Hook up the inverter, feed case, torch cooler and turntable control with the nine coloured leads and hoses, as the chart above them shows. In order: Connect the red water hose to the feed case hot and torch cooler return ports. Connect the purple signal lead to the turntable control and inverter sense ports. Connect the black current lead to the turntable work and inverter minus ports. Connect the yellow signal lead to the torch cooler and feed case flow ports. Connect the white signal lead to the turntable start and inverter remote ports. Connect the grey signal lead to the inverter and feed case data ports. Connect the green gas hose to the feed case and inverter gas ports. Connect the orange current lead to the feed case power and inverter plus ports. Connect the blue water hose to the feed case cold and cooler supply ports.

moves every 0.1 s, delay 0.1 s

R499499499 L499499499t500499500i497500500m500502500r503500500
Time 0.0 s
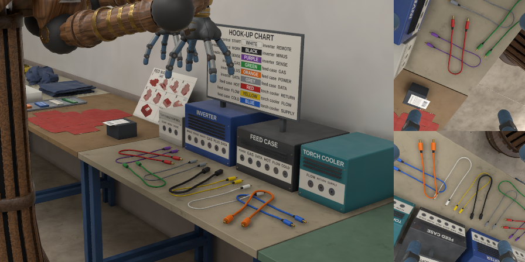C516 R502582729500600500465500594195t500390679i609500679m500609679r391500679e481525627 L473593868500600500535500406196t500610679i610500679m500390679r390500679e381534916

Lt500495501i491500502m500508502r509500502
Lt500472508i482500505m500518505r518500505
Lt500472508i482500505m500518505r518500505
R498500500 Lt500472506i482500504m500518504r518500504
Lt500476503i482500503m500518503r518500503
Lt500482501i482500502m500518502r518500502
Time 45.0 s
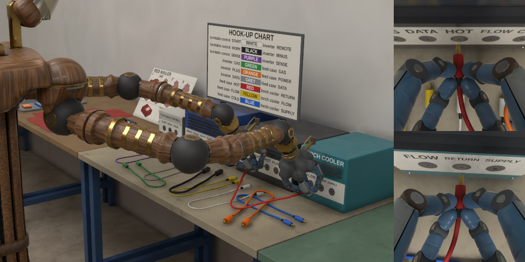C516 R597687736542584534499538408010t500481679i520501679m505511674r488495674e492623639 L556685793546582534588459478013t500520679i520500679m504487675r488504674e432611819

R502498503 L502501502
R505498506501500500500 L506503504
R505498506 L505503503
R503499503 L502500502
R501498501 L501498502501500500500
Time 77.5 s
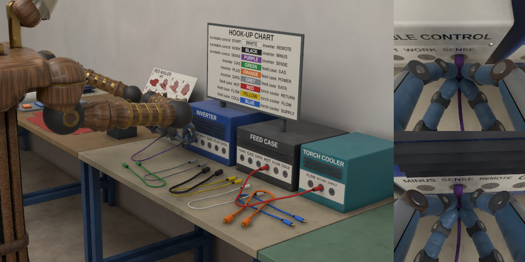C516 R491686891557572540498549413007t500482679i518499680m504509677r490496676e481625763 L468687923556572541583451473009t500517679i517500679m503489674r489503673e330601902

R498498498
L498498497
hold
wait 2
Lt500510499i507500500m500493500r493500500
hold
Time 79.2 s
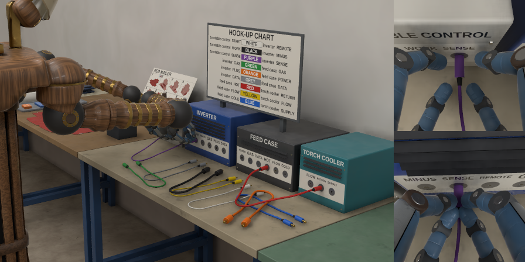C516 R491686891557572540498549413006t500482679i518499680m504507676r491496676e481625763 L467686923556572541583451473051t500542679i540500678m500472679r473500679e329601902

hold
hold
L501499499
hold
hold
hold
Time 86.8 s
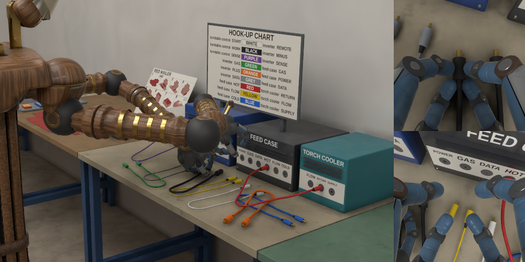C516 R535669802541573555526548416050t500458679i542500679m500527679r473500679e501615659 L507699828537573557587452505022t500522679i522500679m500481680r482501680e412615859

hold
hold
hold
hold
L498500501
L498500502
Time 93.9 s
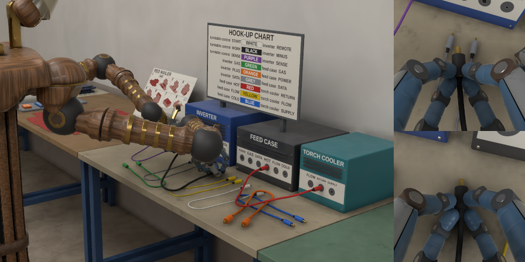C516 R520699823538580547519543412018t500480679i522499680m503517678r489497674e504631687 L485680836540568561586449502013t500519679i519499679m504486679r487505679e399601873

Ri485505492
hold
hold
R497493500 L498494502500501500500
R497485499 L498488504500502499500
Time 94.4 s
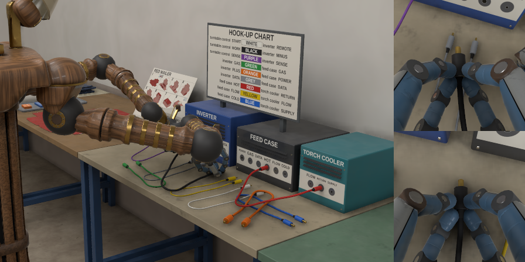C516 R520698823538580547519543412018t500480679i519503679m503518678r488497674e505631687 L485679836540568561586449501013t500519679i519499679m504486679r486505679e398600873

R497475498500501500500 L498483505500503499500
R496468497501501499500 L497480506501504499500
R494461496501502499500 L497475509502505499500
R493454495502503498500 L497470510502506499500
R493452495502504498500 L496466512501506498500
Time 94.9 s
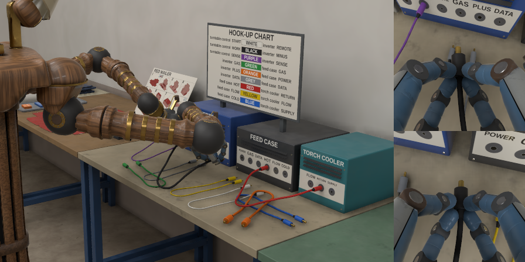C516 R518680821541578548517545412018t500480679i518504678m502518678r488497674e506622685 L485667840546566559585447493013t500519679i519499679m504486679r486505679e391591878

R493452495502505498500 L496464513501507498500
R492451496502505497500 L496463513502507498500
R492451496503505497500 L497464513502507498500
R492452495503506497500 L497463513502507498500
R493452495502506497500 L497463513502507498500
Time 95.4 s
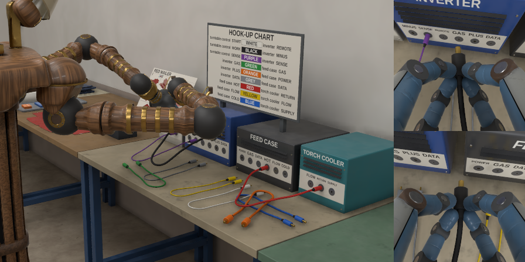C516 R515654818549573547511549413018t500480679i518504678m502518678r488497674e506609684 L484647847556562554581445480013t500519679i519499679m504486679r486505679e377579884

R492451496502506496500 L496463512501507498500
R492451495503506496500 L496464513501507498500e472493511
R491453495503506496500 L497465513502507498500e474505513
R492458496502505497500 L498468511502506498500e478505511
R495474498501503498500 L498481507e488501505
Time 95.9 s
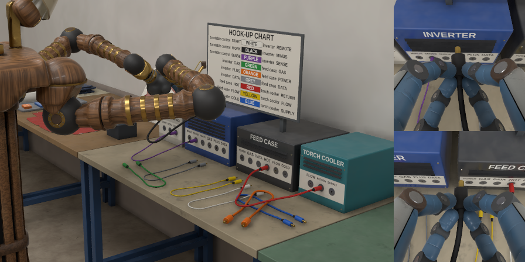C516 R511629816559567545505553415018t500480679i518504678m502518678r488497674e506595687 L483628853565559548576443468013t500519679i519499679m504486679r486505679e362575890

L499493502500501499500
hold
hold
hold
hold
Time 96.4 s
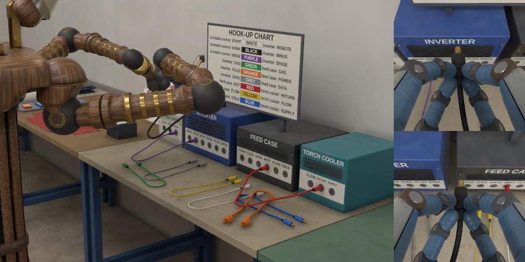C516 R511627816559567545505553415018t500480679i518504678m502518678r488497674e505593688 L483627854565559548575442468013t500519679i519499679m504486679r486505679e361575890

hold
R499499498 L498499499
hold
hold
hold
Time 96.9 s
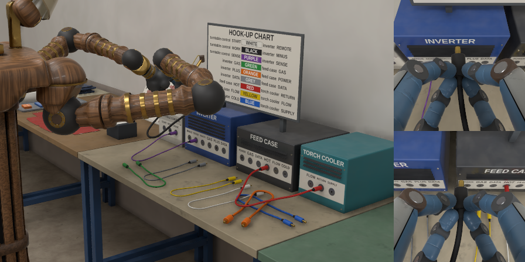C516 R511627815560567545505553415018t500480679i518504678m502518678r488497674e505594687 L483627854565559548575442468013t500519679i519499679m504486679r486505679e361575890

hold
hold
R497499503 L497499502
R488499517500501500500 L488499516
R479499532 L479499531500500501500
R472499543499501500500 L473500542
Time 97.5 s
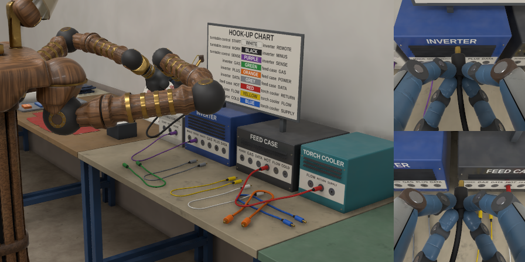C516 R508627820560567545504553415018t500480679i518504678m502518678r488497674e505592697 L480627858565559548575443468013t500519679i519499679m504486679r486505679e353575893

R470500545 L471501545
R470501545 L471501545e449507511
R471502544 L471502543e450507508
R473503543500499501500 L472503543e451509506
R473504543 L473504543
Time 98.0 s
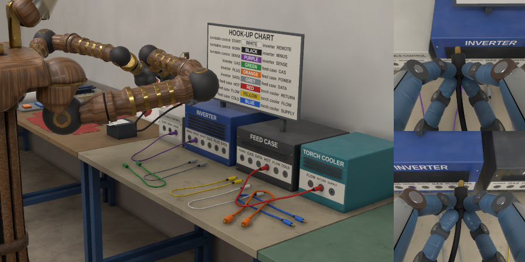C516 R493628845560568543503552415018t500480679i518504678m502518678r488497674e500590726 L465628883565559548576443468013t500519679i519499679m504486679r486505679e325579898

R473506544 L474506543500500501500
R473507544500500501500 L474508543499501501500
R475510543 L475510543499501501500e464511498
R476513542499499501500 L476513542499500501500
R478517541499499502500 L479517540499500502500
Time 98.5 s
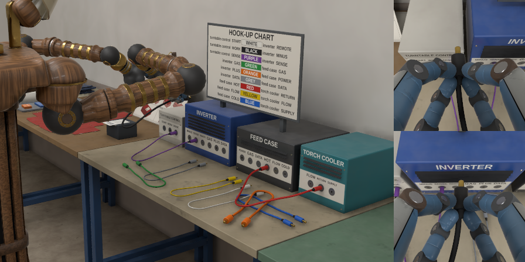C516 R479633870558569542502551414018t500480679i518504678m502518678r488497674e488592752 L451633907564561547576444468013t500519679i519499679m504486679r486505679e303585898

R480523540499499503500 L482524537498501502500
R486531535499499503500 L489532531498501503500
R493538528498500504500 L495540523498501504500e502519504
R501545519498500505500 L504545512498501504500e512520506
R506549511498499505500 L510547505497501504500e518522507
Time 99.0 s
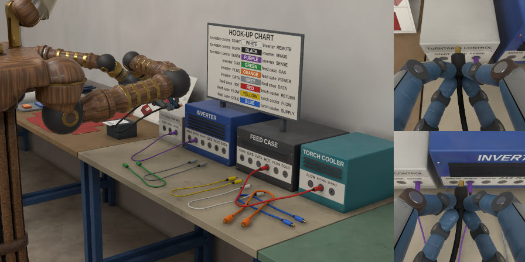C516 R471650890554575538498546411018t500480679i518504678m502518678r488497674e478602769 L445651925561566543579447469013t500519679i519499679m504486679r486505679e299594899

R510551508498499504500 L512548502497501504500
R511549508498499504500 L512547503498501504500
R510547508498499504500 L511545505499501503500
R509542507 L510540505499500502500
R509533505500500501500 L508532504499500501500
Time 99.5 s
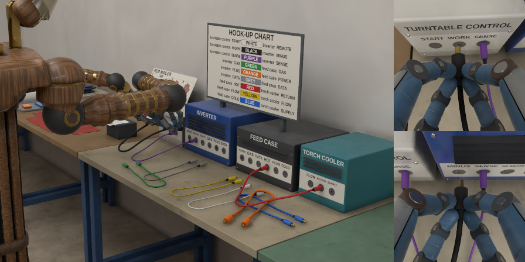C516 R476677896548581535496542409018t500480679i518504678m502518678r488497674e475616772 L451678928557572539582451470013t500519679i519499679m504486679r486505679e309608902

R508524503500500501500 L506522502
R504512501 L503510500
L501501499
R500498498
hold
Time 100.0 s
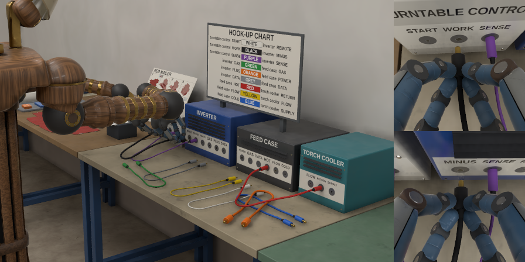C516 R478686898547581534495541409018t500480679i518504678m502518678r488497674e474619773 L454686929557573538582451470013t500519679i519499679m504486679r486505679e311613902

hold
hold
R501498498 L501498498e505496502
R501498498 L502498498e505497500
hold
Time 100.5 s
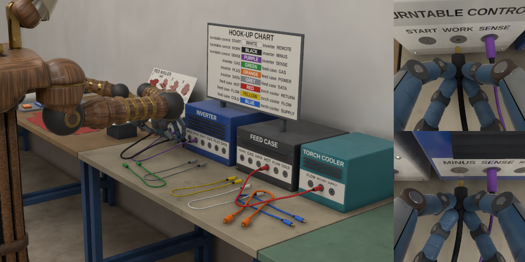C516 R479686897547581535495541409018t500480679i518504678m502518678r488497674e474619772 L454686929557573538582451470013t500519679i519499679m504486679r486505679e312612902

hold
hold
hold
hold
R501495500 L503498501
R503492503500499500500 L506497503
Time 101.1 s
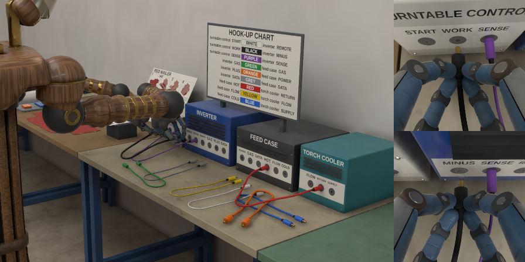C516 R479686898547581535495541409018t500480679i518504678m502518678r488497674e474619773 L455686929557573538582451470013t500519679i519499679m504486679r486505679e313612902

R504493505 L506498503
R505495504 L504498502
R503497502 L503499500
R503498500 L502498500
R503499500 L502499500501500499500
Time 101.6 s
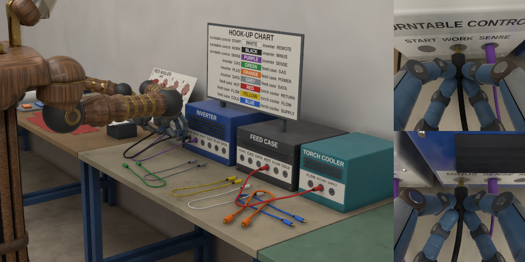C516 R481683900547581535496541409018t500480679i518504678m502518678r488497674e472618774 L457686931557573538582451470013t500519679i519499679m504486679r486505679e315612902

R503499500 L501499500501501499500
R501501499503500497500 L500499500501501499500
R500503498505499494500
R500504497506498492500
R500504497506498492500 L501499499
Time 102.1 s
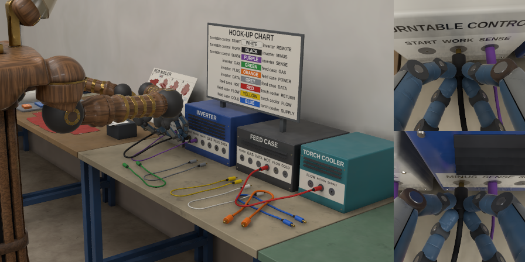C516 R482684901551577539500545411018t500480679i517504678m502518678r487498674e474619772 L457686932558572539581451469013t500519679i519499679m504486679r486504679e314613902

R500504497506499493500
R500504498506499493500
R500503498
Ri504494501
Ri506490502
